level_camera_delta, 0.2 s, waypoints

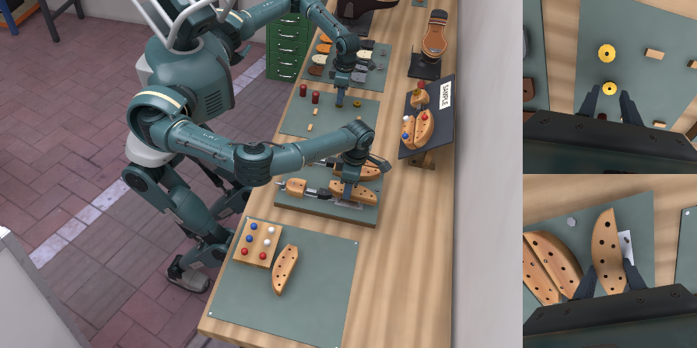R 242 1011 861, 0 100 0, -28 0 -96, 46. L 269 1016 1281, 0 100 0, -28 0 -96, 37. Base. Camera 1058, 0 74 67, 100 1 0

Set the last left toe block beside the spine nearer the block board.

R500506500500501500490 L500500500499500499500 B500500501
